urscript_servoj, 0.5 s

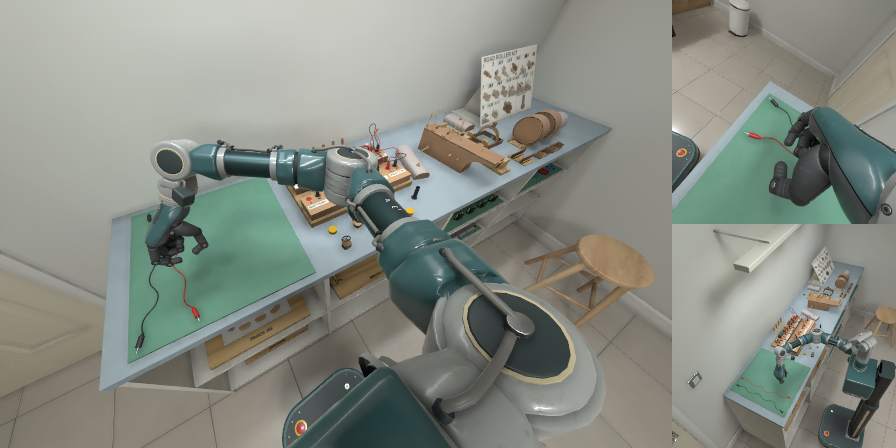R joints 77 21 -76 79 104 -75 -31, 516 76 947, -25 -7 -97, 2 100 -7, 12, tips 17 28 107, 18 66 108, 6 43 74, -10 40 66, -22 39 59. Torso joints 682. Base. Head -36 52. Camera 116 -46 1396, 50 -36 -79, -58 -81 0
servoj([1.3370, 0.3598, -1.3285, 1.3705, 1.8197, -1.3108, -0.5326])
rq_move(223)
set_thumb([0.017, 0.028, 0.107])
set_index([0.018, 0.066, 0.108])
set_middle([0.006, 0.043, 0.074])
set_ring([-0.010, 0.040, 0.066])
set_little([-0.022, 0.039, 0.059])
set_torso([0.682])
set_base([0.000, 0.000, 0.0000])
set_head([-0.6207, 0.9005])

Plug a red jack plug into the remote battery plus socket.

servoj([1.1789, 0.0796, -1.3449, 0.8828, 1.9670, -1.4197, -0.7782])
set_index([0.018, 0.066, 0.107])
set_little([-0.021, 0.039, 0.059])
set_torso([0.683])
set_base([0.000, 0.000, -0.0001])
set_head([-0.6216, 0.9021])
